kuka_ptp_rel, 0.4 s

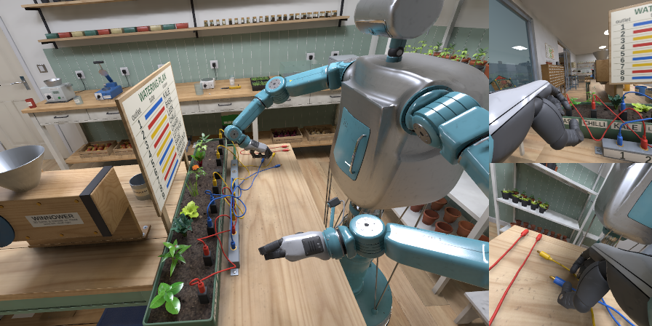R joints 81 27 -119 54 119 -97 -133, 397 -314 25, -18 -28 -94, -94 33 8, 11, tips 17 29 107, 18 65 108, 6 44 74. L joints -28 70 -1 130 -28 -35 133, 443 334 171, 63 -43 -65, -76 -50 -41, 12, tips 17 -28 106, 17 -66 108, 6 -44 74. Torso joints 381. Base. Camera 481 696 652, 1 -84 -54, -100 3 -7

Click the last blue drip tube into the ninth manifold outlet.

R: PTP_REL {A1 -3.57, A2 -2.12, A3 0.37, A4 -5.04, A5 -1.38, A6 0.87, A7 -3.06}
R: GRIP(11.0)
L: PTP_REL {A1 -0.07, A2 -0.01, A3 0.06, A4 0.00, A5 -0.02, A6 0.02, A7 0.02}
L: GRIP(12.4)
